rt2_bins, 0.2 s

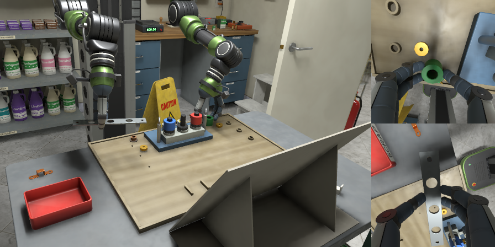R 613 -265 139, -7 -6 -100, -96 27 6, 22, tips 0 -20 145, 12 19 146, -12 19 146. L 548 149 39, 0 5 -100, 4 -100 -5, 31, tips 0 24 146, 12 -23 147, -12 -23 147. Base. Camera 1354 -480 523, -74 49 -45, 52 85 7

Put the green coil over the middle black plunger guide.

0 128 128 128 128 128 128 240 128 128 128 128 128 128 128 128 128 128 128 129 128 128 128 224 128 124 127 128 129 127 128 131 127 128 128 128
